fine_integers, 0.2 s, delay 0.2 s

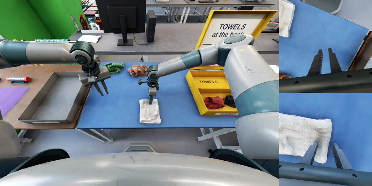R 508 -82 24, -12 0 -99, 99 -1 -12, 50. L 458 214 191, 0 0 -100, -49 87 0, 20. Base. Head 0 54. Camera 129 1 652, 58 0 -82, 0 -100 0
50849,-8187,2352,-21641,-21508,1247,4959,45767,21449,19140,-8003,30360,-5,1990,0,0,0,1,9487

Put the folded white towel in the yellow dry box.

50850,-8127,2267,-21639,-21498,1271,4390,45772,21438,19141,-8004,30361,-4,1990,7,-18,1,10,9485
